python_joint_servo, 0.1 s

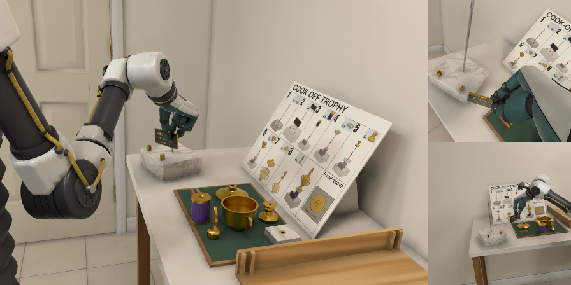R joints 12 13 112 1 -83 40, 501 -306 162, 18 19 -96, 84 -54 5, 0, tips 15 37 125, 23 50 126, 6 53 124, -10 43 56, -22 42 51. Torso joints 426. Base. Camera -430 -616 498, 92 20 -34, 23 -97 6
arm.servo_j([0.204, 0.223, 1.959, 0.017, -1.447, 0.694])
arm.gripper.move(0.000)
arm.move_thumb(0.015, 0.037, 0.125)
arm.move_index(0.023, 0.050, 0.126)
arm.move_middle(0.006, 0.053, 0.124)
arm.move_ring(-0.010, 0.043, 0.056)
arm.move_little(-0.022, 0.042, 0.051)
torso.move(0.426)
base.move(0.000, 0.000, 0.000)

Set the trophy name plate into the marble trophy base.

arm.move_thumb(0.017, 0.049, 0.120)
arm.move_index(0.023, 0.049, 0.124)
arm.move_middle(0.006, 0.049, 0.122)
arm.move_ring(-0.011, 0.042, 0.056)
base.move(-0.027, -0.025, 0.069)
